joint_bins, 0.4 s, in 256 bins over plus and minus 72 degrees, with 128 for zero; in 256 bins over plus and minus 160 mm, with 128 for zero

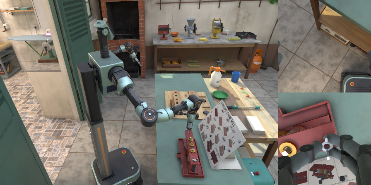R joints 8 62 89 64 -98 -46, 435 -543 162, -1 4 -100, 70 71 2, 7, tips 0 -12 145, 12 12 146, -12 13 146. L joints 14 62 102 -120 83 -79, 543 488 253, 44 0 -90, 0 -100 0, 126, tips 0 75 145, 12 -74 147, -12 -74 147. Torso joints 823. Base. Camera -297 -1291 1100, 36 76 -53, 89 -45 -4

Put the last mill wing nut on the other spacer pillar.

128 128 128 128 128 128 0 128 128 128 128 128 128 128 128 128 128 127 128 128 128 128 255 128 128 128 128 128 128 128 128 128 128 128 128 128
